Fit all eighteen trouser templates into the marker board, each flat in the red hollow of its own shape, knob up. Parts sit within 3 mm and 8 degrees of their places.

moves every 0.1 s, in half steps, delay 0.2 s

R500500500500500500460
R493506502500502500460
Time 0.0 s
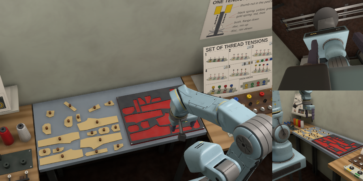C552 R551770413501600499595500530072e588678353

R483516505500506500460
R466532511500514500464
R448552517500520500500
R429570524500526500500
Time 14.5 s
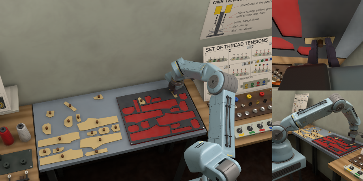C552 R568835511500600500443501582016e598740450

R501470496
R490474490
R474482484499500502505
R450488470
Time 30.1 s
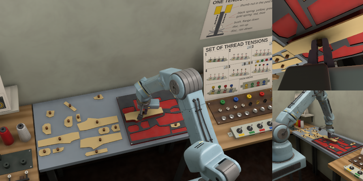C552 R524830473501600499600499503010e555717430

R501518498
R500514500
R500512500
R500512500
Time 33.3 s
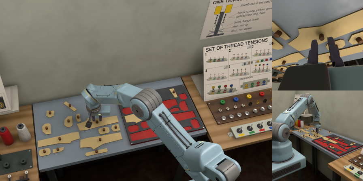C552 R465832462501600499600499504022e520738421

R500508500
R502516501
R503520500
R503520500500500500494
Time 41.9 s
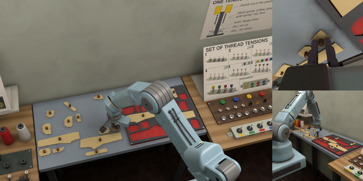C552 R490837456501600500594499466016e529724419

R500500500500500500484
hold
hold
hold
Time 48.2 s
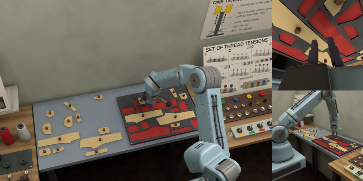C552 R528828477500600500528500596021e568720436

R389500440
R390500442500496500500
R391502440500496500500
R391506440500496500500e431522480
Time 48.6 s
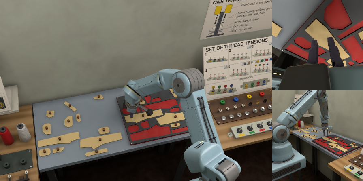C552 R504828464501600500525500597021e551721431

R404510447
R419512457500498500500
R443512469
R467510484499498502500
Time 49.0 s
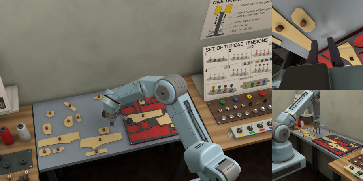C552 R482830452501600500523500597021e537726427

R487508494
R497504497
hold
hold
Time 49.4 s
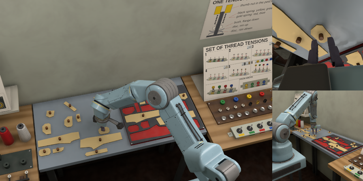C552 R476832449501600499522500598021e534728426

hold
R500508500
R500516500
R500522503
R500520503501500498494
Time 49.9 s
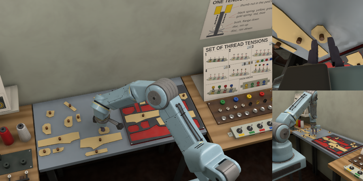C552 R476833449500600499522501598021e533729426

R500514503
R500506503
hold
hold
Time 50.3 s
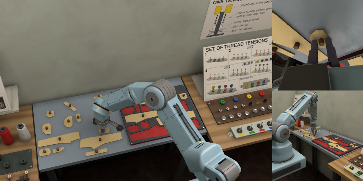C552 R476837449501600500522500598015e532731427

R500500500502500501485
hold
hold
hold
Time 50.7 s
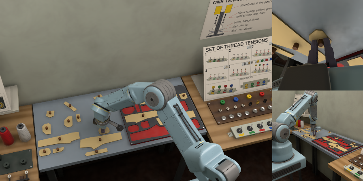C552 R476837449501600500522499598011e532731427

hold
hold
R500482500
R501462498
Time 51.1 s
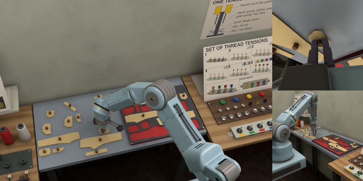C552 R476837449501600501522499598010e532731427

R513454500
R529462503
R555474506
R581486509
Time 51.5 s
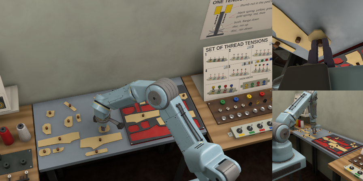C552 R478829449500600501522499598010e536724425

R602496511
R615504511
R603510509
R579514507
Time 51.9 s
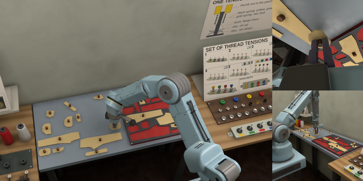C552 R497827451500600501522499598010e550716426

R550514505
R527508501
R510504500
hold
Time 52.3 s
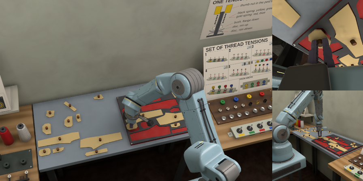C552 R512829453500600500522500598010e556714428

hold
R500510500
R502520501
R502520501
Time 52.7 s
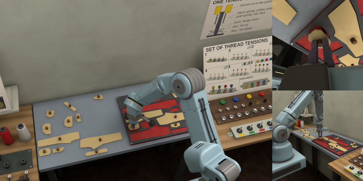C552 R513830453500600500522499598010e556714428

R500514500
R500512500
R499512502
hold
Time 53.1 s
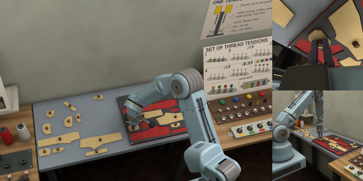C552 R513834453500600500522500598010e554717429

hold
R500502500500500500510
R500502500500500500506
hold
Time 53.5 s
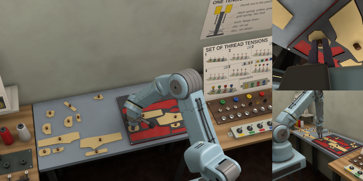C552 R513835453501600500522500598010e554717430

hold
R500496500
R500484497
R498470496
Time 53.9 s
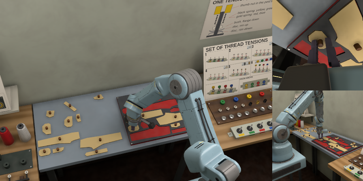C552 R513835453501600500522500598017e554717430

R489472488
R475482480500500500505
R451488462
R429492445e456500478
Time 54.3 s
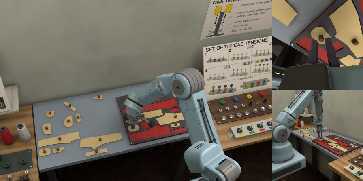C552 R511830451500600500522500598017e554714426

R409496431
R397500421
R392504415498500499500
R397506421
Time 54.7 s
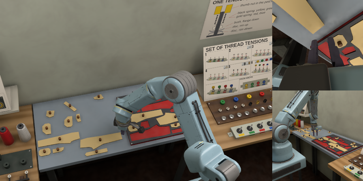C552 R495828439500600501522499598022e541714420

R411510432
R430514446
R458514466499500502500
R478510482
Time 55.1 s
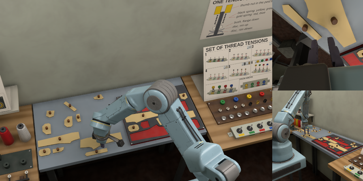C552 R474830422501600500522500598022e527719412

hold
R497502497
hold
R500500500
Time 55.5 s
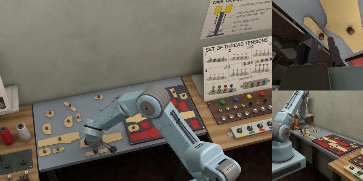C552 R469832419501600500522500598022e525721411

hold
R500508500
R499518502
R499522502
R500520503500500500494
R500514503
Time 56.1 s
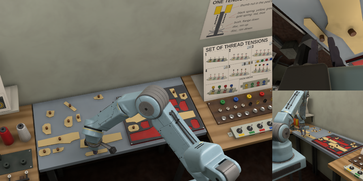C552 R469834419501600499522500598022e523723412

R502508504
hold
hold
R500500500500500500485
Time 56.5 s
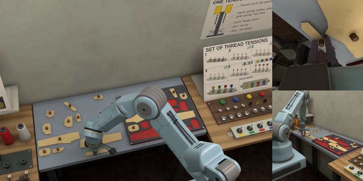C552 R470837420501600499522500598016e523724413

hold
hold
hold
hold
